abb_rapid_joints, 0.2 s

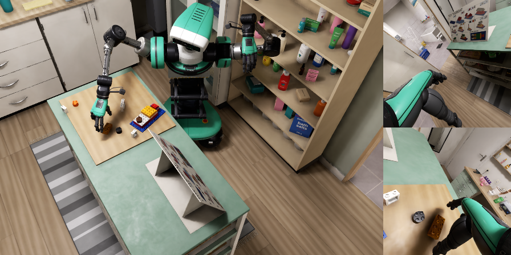R joints 5 134 5 84 119 -47 27, 623 -459 74, 0 0 -100, 94 -35 0, 96, tips 15 -12 123, 23 106 124, 6 106 125, -10 40 66, -21 39 60. L joints 156 61 -70 105 100 -115 45, 421 276 276, 1 0 -100, -100 0 -1, 96, tips 15 12 123, 21 -106 124, 4 -106 125, -13 -107 122, -28 -104 102. Torso joints 75. Base. Camera 1761 -91 1412, -63 5 -78, 6 100 1
T_ROB_R: MoveAbsJ [5.1,133.8,5.0,84.3,118.7,-47.0,27.0], vmax, fine, tool0;
T_ROB_R: g_MoveTo 96.0;
T_ROB_R: Set_thumb [14.7,-12.3,122.8];
T_ROB_R: Set_index [23.4,105.6,124.3];
T_ROB_R: Set_middle [6.0,105.6,125.4];
T_ROB_R: Set_ring [-9.7,40.4,65.9];
T_ROB_R: Set_little [-21.4,38.6,59.7];
T_ROB_L: MoveAbsJ [155.9,61.2,-70.1,104.8,99.7,-114.6,45.5], vmax, fine, tool0;
T_ROB_L: g_MoveTo 96.0;
T_ROB_L: Set_thumb [15.1,12.1,123.0];
T_ROB_L: Set_index [21.1,-105.7,124.2];
T_ROB_L: Set_middle [4.0,-106.2,125.3];
T_ROB_L: Set_ring [-12.5,-106.9,121.5];
T_ROB_L: Set_little [-28.1,-104.4,102.2];
Set_torso [75.0];
Set_base [0.0,0.0,0.0];

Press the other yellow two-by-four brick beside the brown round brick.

T_ROB_R: MoveAbsJ [5.4,134.1,4.7,84.4,118.6,-47.1,27.7], vmax, fine, tool0;
T_ROB_R: g_MoveTo 90.0;
T_ROB_R: Set_thumb [14.7,-3.3,124.8];
T_ROB_R: Set_index [23.4,98.6,125.3];
T_ROB_R: Set_middle [6.0,98.5,125.3];
T_ROB_R: Set_ring [-9.7,40.5,65.5];
T_ROB_R: Set_little [-21.2,38.6,59.7];
T_ROB_L: Set_thumb [15.1,12.0,123.1];
